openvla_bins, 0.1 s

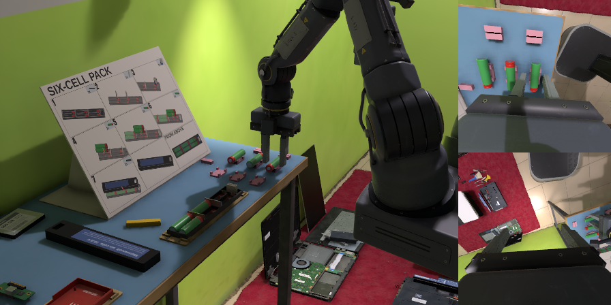R 358 -242 1659, 0 93 37, -70 27 -67, 110. L 110 16 1605, 0 93 37, 88 18 -45, 34. Base. Camera 637, 0 -93 -37

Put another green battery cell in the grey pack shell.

128 128 128 128 128 128 255 128 128 128 128 128 128 79 128 128 128
